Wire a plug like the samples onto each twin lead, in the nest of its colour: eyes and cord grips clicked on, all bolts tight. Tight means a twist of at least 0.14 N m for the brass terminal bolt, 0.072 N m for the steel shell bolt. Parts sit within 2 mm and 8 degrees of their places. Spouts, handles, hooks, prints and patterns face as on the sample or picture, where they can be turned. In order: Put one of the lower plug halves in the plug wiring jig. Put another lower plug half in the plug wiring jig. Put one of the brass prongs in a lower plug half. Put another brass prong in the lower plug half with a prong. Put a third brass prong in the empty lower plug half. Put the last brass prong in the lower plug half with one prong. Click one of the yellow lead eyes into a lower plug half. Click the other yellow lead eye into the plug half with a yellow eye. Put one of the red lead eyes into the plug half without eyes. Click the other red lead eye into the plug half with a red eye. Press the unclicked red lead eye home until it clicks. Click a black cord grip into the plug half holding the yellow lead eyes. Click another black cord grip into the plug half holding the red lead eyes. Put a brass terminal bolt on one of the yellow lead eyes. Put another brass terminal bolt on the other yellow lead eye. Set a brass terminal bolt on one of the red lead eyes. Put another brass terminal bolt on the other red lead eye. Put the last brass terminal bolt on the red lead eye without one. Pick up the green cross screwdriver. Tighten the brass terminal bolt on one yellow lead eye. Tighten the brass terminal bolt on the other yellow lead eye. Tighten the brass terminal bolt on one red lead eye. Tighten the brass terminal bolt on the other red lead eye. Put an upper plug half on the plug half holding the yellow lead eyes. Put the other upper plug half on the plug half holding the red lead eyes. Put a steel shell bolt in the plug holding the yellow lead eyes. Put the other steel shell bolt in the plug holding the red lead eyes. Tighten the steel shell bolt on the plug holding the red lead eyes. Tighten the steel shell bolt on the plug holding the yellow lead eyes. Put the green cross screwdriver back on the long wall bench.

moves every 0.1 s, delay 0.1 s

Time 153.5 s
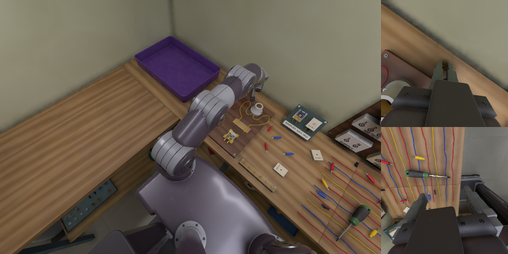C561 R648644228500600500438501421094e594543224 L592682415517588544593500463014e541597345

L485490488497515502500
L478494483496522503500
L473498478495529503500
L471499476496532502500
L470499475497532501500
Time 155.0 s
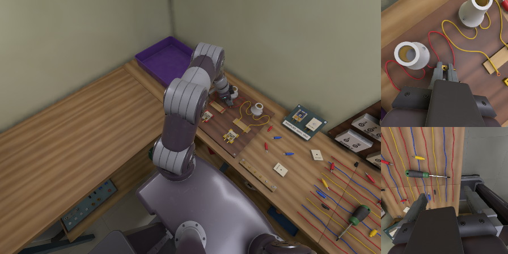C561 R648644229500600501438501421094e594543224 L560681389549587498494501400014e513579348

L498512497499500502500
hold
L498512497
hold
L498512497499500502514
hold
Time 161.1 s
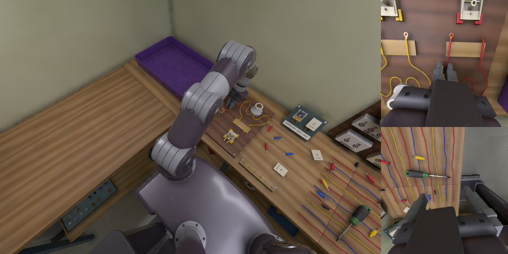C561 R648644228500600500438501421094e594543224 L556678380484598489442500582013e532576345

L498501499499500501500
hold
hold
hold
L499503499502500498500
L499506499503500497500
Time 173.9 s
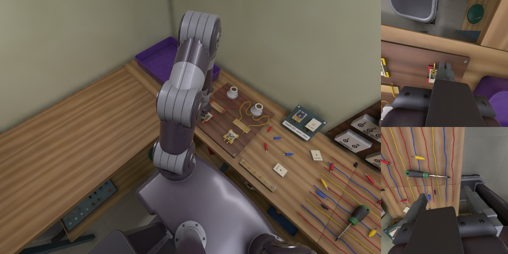C561 R648645228500600500438500421094e594544224 L513677361498600499430499571003e506555339

hold
hold
hold
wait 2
L502502497
L504504495500501499500
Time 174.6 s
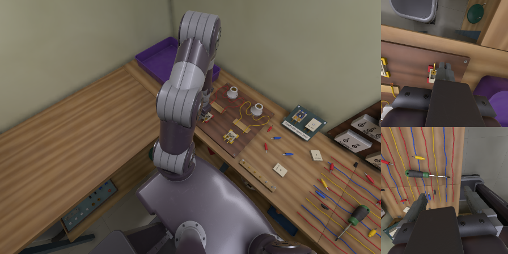C561 R648645228500600500438501421094e594544224 L513677361498600499430499571003e506555339

L503504496
L501504498
L499503499
L499502500
L499502500
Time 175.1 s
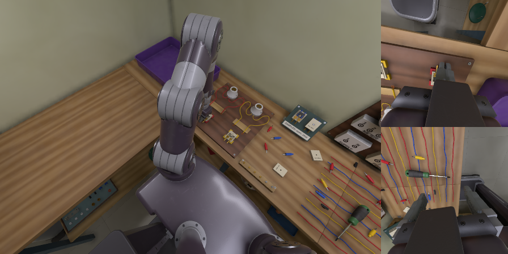C561 R648645228500600500438501421094e594544224 L514680359498600499430500572003e508557340

hold
L499501500
L498500499
L498500499
hold
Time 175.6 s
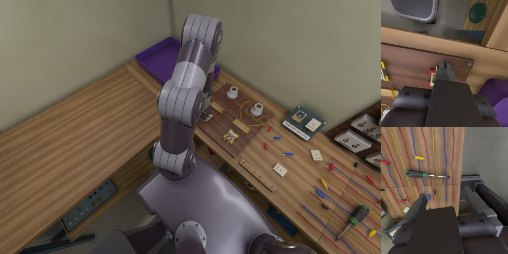C561 R648645228500600500438501421094e594544224 L514681359498600499430500572003e508557341

L500501500
L500501500
L499501499
L499502499
L499502499
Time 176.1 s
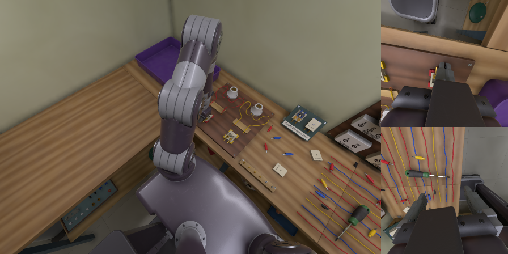C561 R648645228500600500438501421094e594544224 L514682359498600499430500572003e508558341

hold
hold
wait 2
L500500500500500500510
L500500500500500500506
L499499499
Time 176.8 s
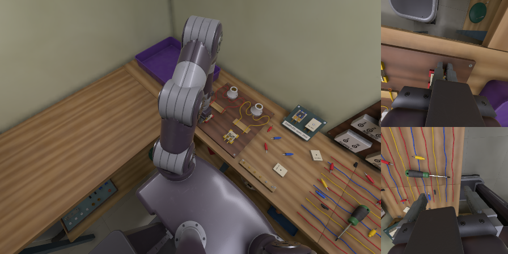C561 R648645228500600500438501421094e594544224 L514682360498600499430500572011e508559342

hold
hold
hold
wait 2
L500493500
L501486500500501500500
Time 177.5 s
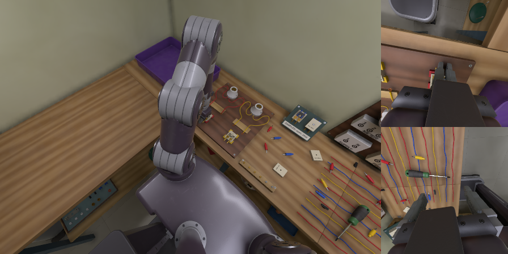C561 R648645228500600500438501421094e594544224 L514682359498600499430500572009e508559342

L506480498499510500500
L513478497499520499507
L520485496500528499500
L525493496500534499500
L526497496499537499500
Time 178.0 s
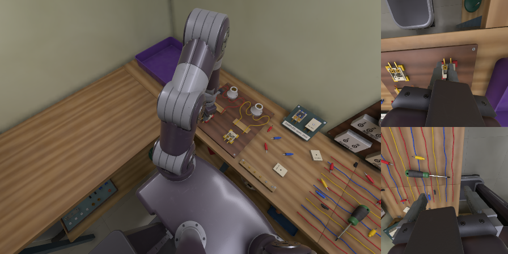C561 R649645229500600500438501421094e594544224 L521673358498600499458500591016e510552335

L526499495499537499500
L525500495499537498500
L525500495499537498500
L526500495500537499500
L526499496500537499500
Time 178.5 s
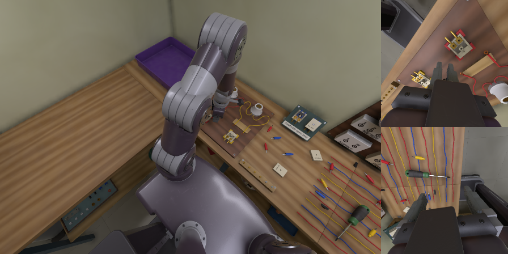C561 R648645228500600500438501421094e594544224 L536673356499600499529502596016e518553332

L525499495499537498500
L525500495499536498500
L525500495500537499500
L526499496500537499500
L526499496499537499500
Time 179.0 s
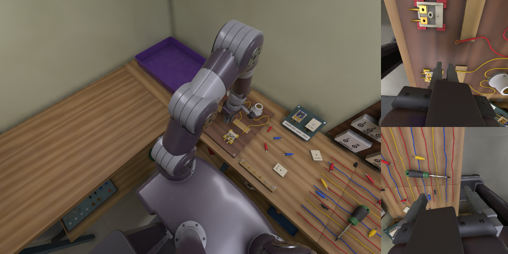C561 R648645228500600500438501421094e594544224 L550673353499600499585501553016e526555329

L526499495499537499500
L525500495500537499500
L525500496500537498500
L525499495500537499500
L524499496500536499500
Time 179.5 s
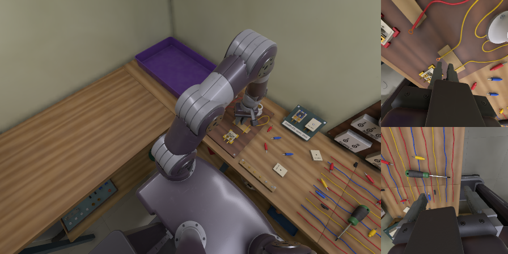C561 R648645228500600500438501421094e594544224 L565673351499600499599501485016e534559326

L522499496500533499500
L520499496500529499500
L516500497500523499500
L511501498500517499500
L505503499500510499500
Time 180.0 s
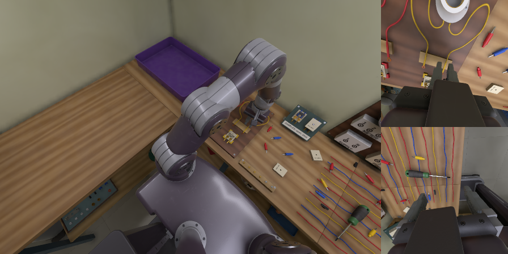C561 R648645228500600500438501421094e594544224 L576673349500600500576500435016e540562324

L501505500
L499504500
hold
hold
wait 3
L498499501
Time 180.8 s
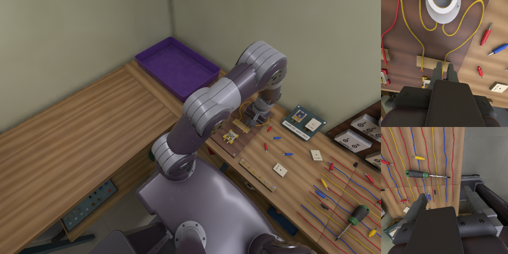C561 R648645228500600500438501421094e594544224 L577675349500600500573500431016e541564324

hold
hold
hold
L499505499
L499510499
L499512500
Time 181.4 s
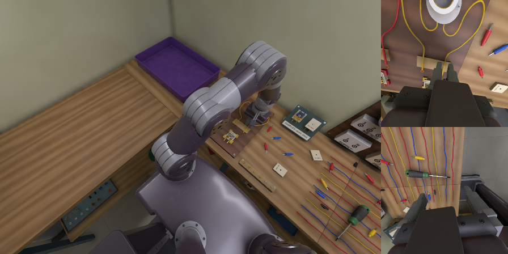C561 R648645228500600501438501421094e594544224 L577676349500600500573500431016e542564325

L498512500
L498510500
L499507500
hold
L499501500500500500484
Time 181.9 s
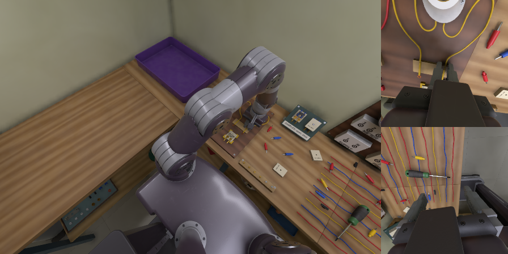C561 R648645228500600501438501421094e594544224 L577682349500600500573500431016e543568326

hold
hold
hold
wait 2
L499497500
L497491499
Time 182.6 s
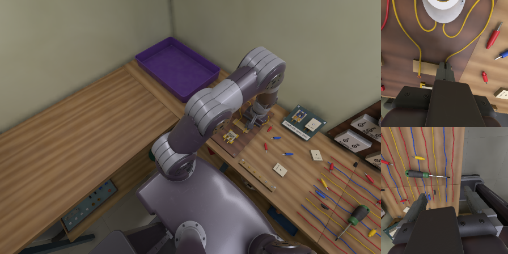C561 R648645229500600501438501421094e594544224 L577682349500600500573500431003e544569326

L489487494500501500500
L481487489500502500500
Re500501500 L475492485500503500500e492482495
L473497484500504501500
L476499487500503501500
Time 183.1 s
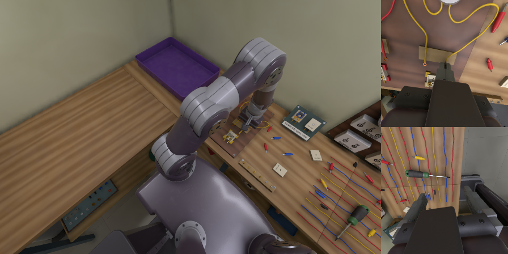C561 R648646228500600501438501421094e594545224 L569678344500600500570500429003e540562324

L481501490499502500500
L488502494
L494503496500501500500
hold
hold
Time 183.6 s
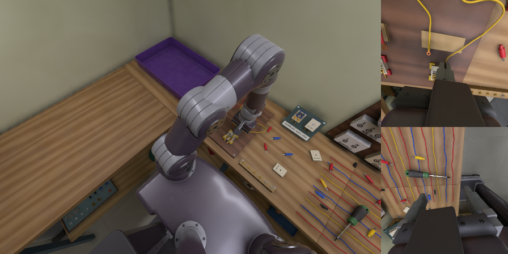C561 R648646228500600500438501421094e594545224 L562679340500600500568500426003e537559323

L499499500
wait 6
L499501501500501500500
L499503502
L499503501500501500500
L499503500
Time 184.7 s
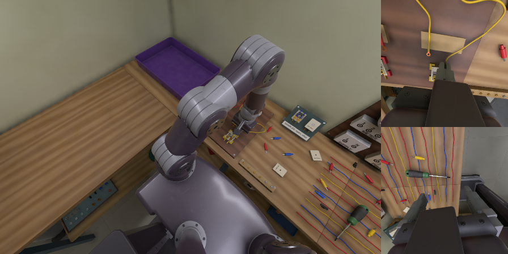C561 R648646228500600500438501421094e594545224 L562680340500600500567500426003e538560323

L499503500
L499503500
hold
hold
hold
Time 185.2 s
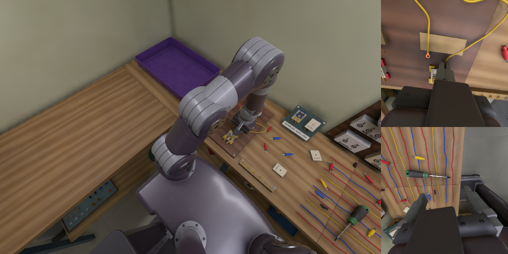C561 R648646228500600500438501421094e594545224 L562681340500600500567500425003e538561324

hold
hold
L499500500500500500510
L499500500500500500506
hold
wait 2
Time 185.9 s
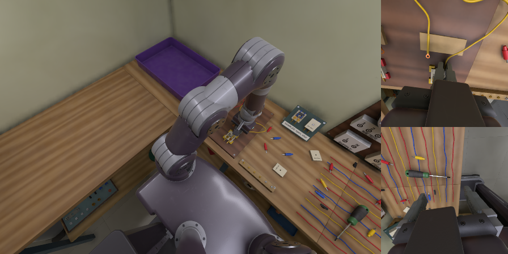C561 R648646228500600500438501421094e594545224 L562681340500600500567500425009e538561324

hold
hold
hold
L499493499
L499487499500498500500
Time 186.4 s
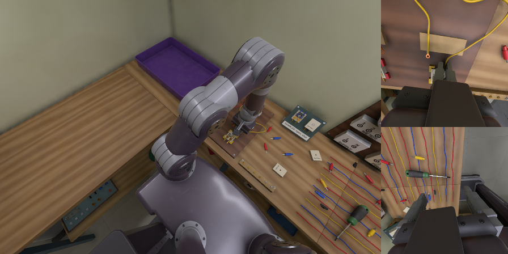C561 R648646228500600500438501421094e594545224 L562681340500600500567500425009e538561324

L498486498500490500500
L497489496499480500529
L497493494499472500500
L497496493499467500500
L496498492498465500500
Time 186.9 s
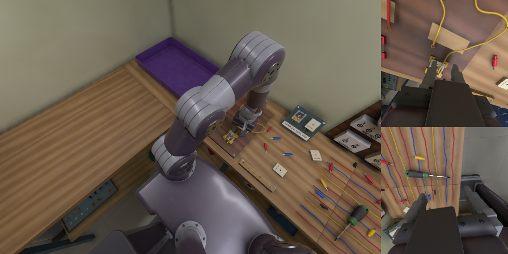C561 R648646228500600500438501421094e594545224 L561676338500600499588500452038e536557321

L496499492498465501500
L496499492498465501500
L496500492498466501500
L496500493499470501500
L497501494499474501500
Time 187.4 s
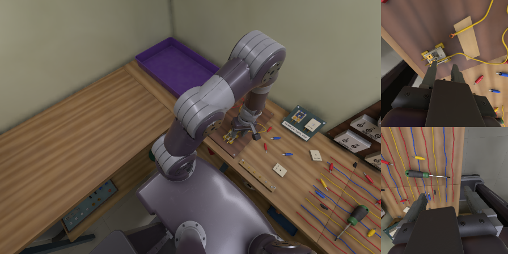C561 R648646228500600500438501421094e594545224 L560676334500600496599500516038e535556320

L498502496499479501500
L498503497499484501500
L498503497499490501500
L498504498500495500500
hold
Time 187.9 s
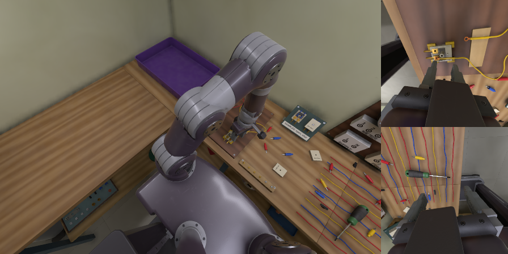C561 R648646228500600500438501421094e594545224 L559677332500600494589503546038e536557320

hold
hold
L498502501
L497505502
L498505501
L499504501
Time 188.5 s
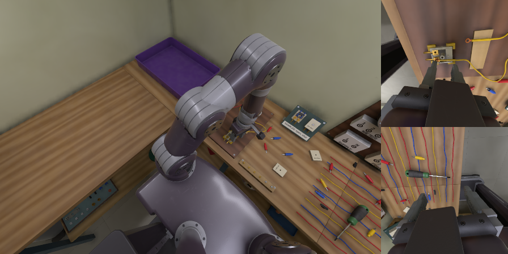C561 R648646229500600501438501421094e594545224 L559679332500600494588503547038e537558321

L498502501
L497500501
L497500502
hold
L498499501
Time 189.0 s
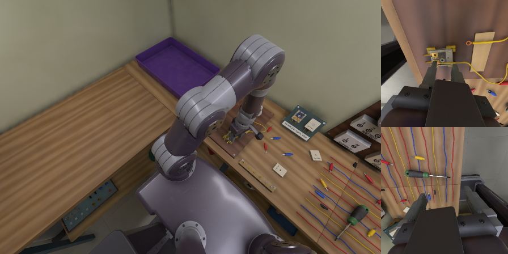C561 R648646229500600501438501421094e594545224 L558680333500600494588502547038e537559322

L498500500
L499501500500499499500
L499502500501499498500
L499503500502500497500
L499504500
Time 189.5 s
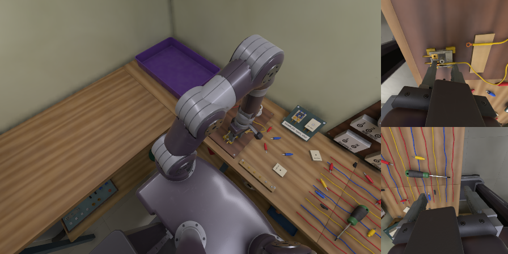C561 R648646228500600500438501421094e594545224 L558681333502600495588501547038e537559322

L499507500501500498500
L499509500
L498511500
L499513500
L499513499500500498500
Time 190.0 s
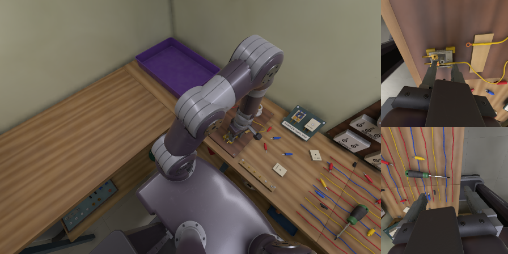C561 R649646229500600501438501421094e594545225 L558681334504600497588498547037e537559323

hold
L500500502500500500500
hold
L500501501
hold
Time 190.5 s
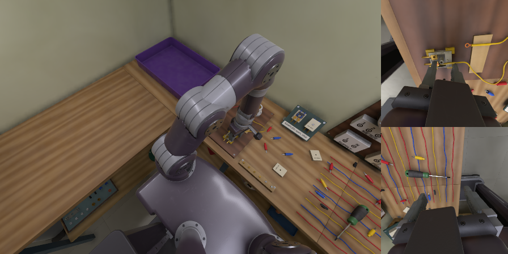C561 R648646229500600500438500421094e593545224 L558681334503600497588499547038e536559322

hold
L499502498499500500500
R499500500 L499502497498500500500
L499500497
L499497497
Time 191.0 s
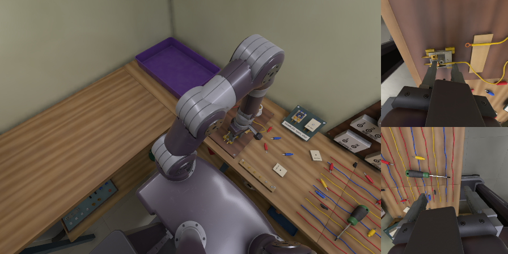C561 R648646229500600500438501421094e594545224 L558681334503600496588499547037e537559322

L499492497
L500489498500502499496
L500491500500511499500
L500495502501520500500
L499498504502527500500
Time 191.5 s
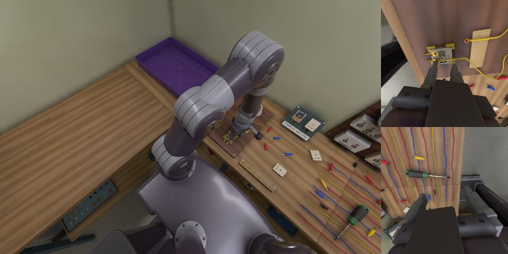C561 R648646228500600501438501421094e594545224 L558678333504600496591498541034e535556321

L498499504502532499500
L497499504501534499500
L497500504501534500500
L497500504502533500500
L497500504502532500500
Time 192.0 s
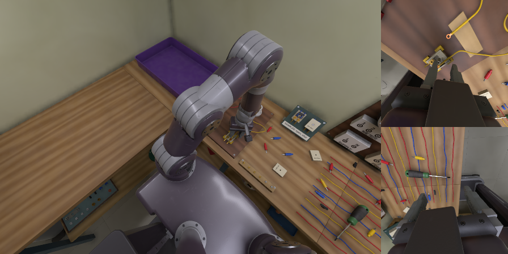C561 R648646228500600500438501421094e594545224 L558677335502600497598497482034e534556321

L498499504501529500500
L498499504501525500500
L498499503501520500500
L498500502501515501500
L498500501501510501500
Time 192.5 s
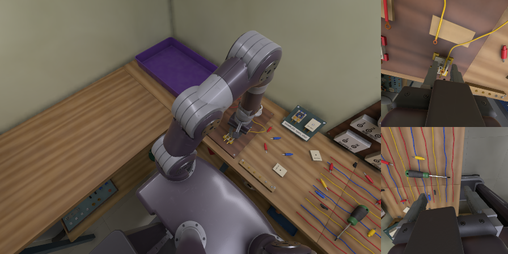C561 R648646228500600500438501421094e594545224 L557677337501600499577499436034e534557321

L499499500500506500500
L499499500
hold
hold
L499494501
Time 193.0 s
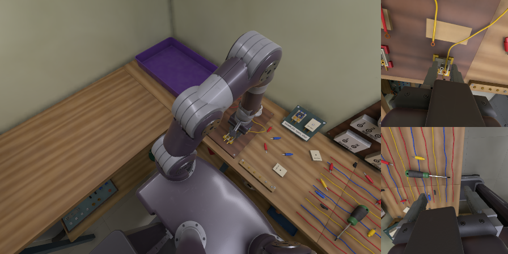C561 R648646228500600500438501421094e594545224 L557677337500600499570499428034e534557321

L501489504
L508491517
L515496532501500500482
L518499540
L517499540
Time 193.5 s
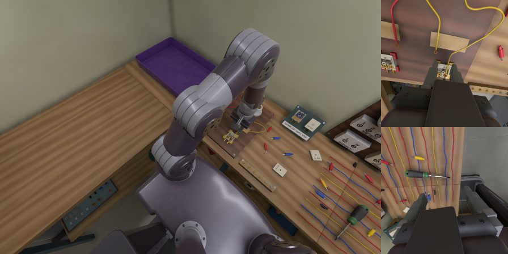C561 R649646229500600501438501421094e594545224 L561674345500600500570500428019e534557324

L514499533
L511500524501499499500
L506503513
L501506505
hold
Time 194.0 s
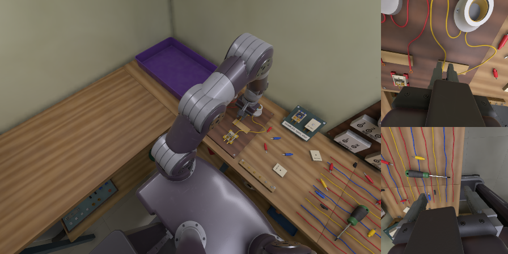C561 R648646228500600501438501421094e594545224 L568675360500600500570500429016e536564331

hold
hold
L500505499500501500500
L500510499
L499512499500501500500
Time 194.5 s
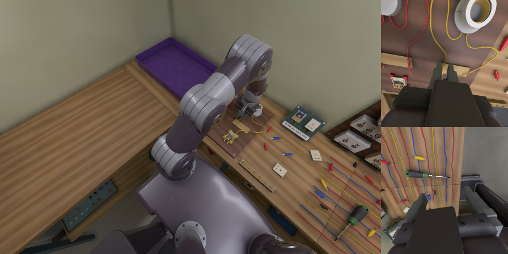C561 R648646228500600500438501421094e594545224 L568677361500600501570500428016e536565332

L498513499
L499510499
L499506500
L499503500
L499502500500500500484
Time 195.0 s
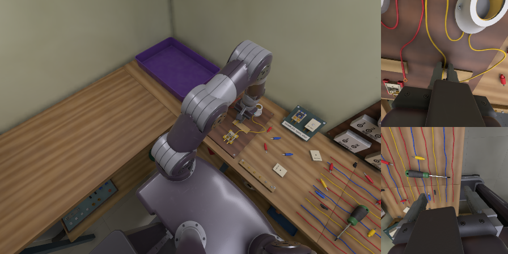C561 R648646228500600501438501421094e594545224 L568682360500600500569500428016e538569333

hold
hold
hold
hold
hold
L498496500
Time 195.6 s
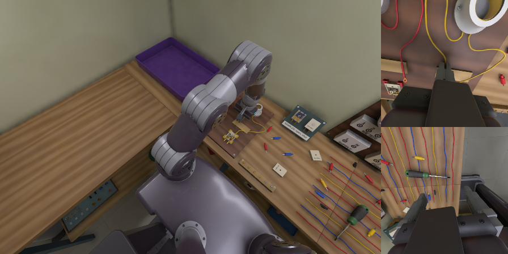C561 R648646229500600501438501421094e594545224 L568682361500600500569500428003e538569334

L497491498
L492488490
L486488480500499500500
L482492474500497500500
L480497472
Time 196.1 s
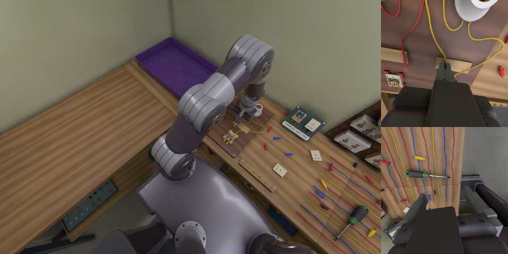C561 R648646228500600500438501421094e594545224 L564678355501600501570500429003e536564330

L483499476499498500500
L487500482
L491502489
L495502495500499500500
L498502498
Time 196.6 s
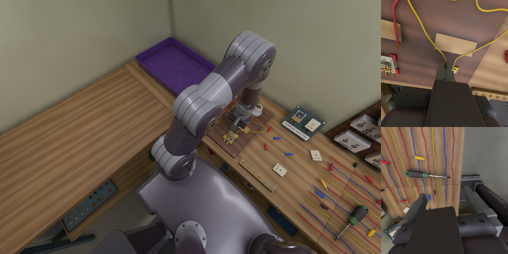C561 R648646228500600500438501421094e594545224 L557678345500600500572500431003e534559325

L499500499
hold
hold
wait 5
L501502500
L502504500500499500500
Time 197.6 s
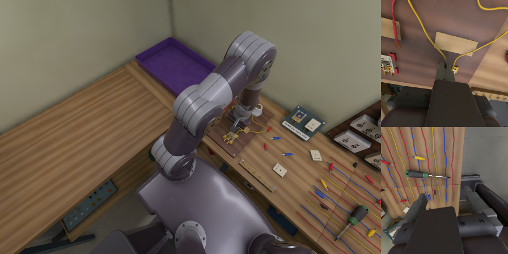C561 R648646228500600500438501421094e594545224 L557679344501600500573500431003e534559325

L501504500
L499503500
L499502499
L499502499
hold
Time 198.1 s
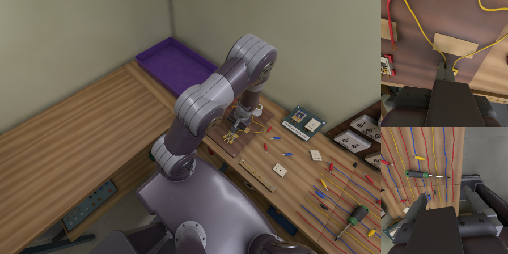C561 R648646228500600500438501421094e594545224 L558681344500600500573500432003e535561326

L499500500
L499500500
hold
hold
L499499500500500500510
L499499500500500500506
